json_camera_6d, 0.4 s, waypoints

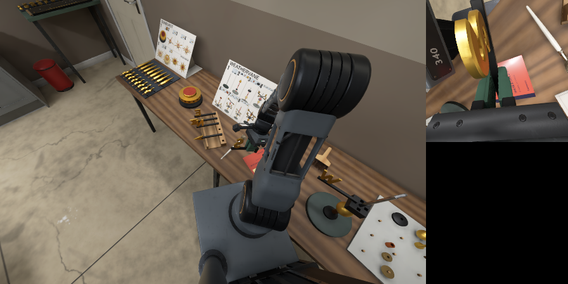R 169 25 708, -23 72 66, -22 -69 69, 9. Base. Camera 786, 0 -54 -84
{"arm": {"position": [0.169, 0.025, 0.708], "rotation": [-0.949, -0.016, -0.314, -0.216, -0.695, 0.686], "gripper": 0.009}, "base": [0.000, 0.000, 0.000]}

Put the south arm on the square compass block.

{"arm": {"position": [0.272, 0.091, 0.621], "rotation": [-0.876, 0.055, -0.480, -0.373, -0.709, 0.599], "gripper": 0.000}, "base": [0.000, 0.000, 0.000]}
